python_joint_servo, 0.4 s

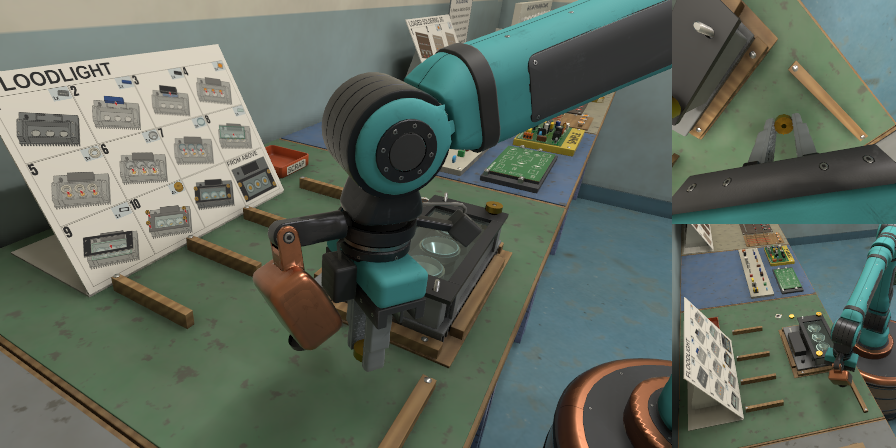R joints -67 11 98 0 71 -6, 334 640 54, 0 0 -100, -96 29 0, 23. Camera 86 911 388, 66 -59 -47, -65 -76 4
arm.servo_j([-1.167, 0.196, 1.703, 0.000, 1.243, -0.113])
arm.gripper.move(0.023)

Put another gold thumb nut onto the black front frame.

arm.servo_j([-1.157, 0.147, 1.637, -0.002, 1.356, -1.003])
arm.gripper.move(0.000)
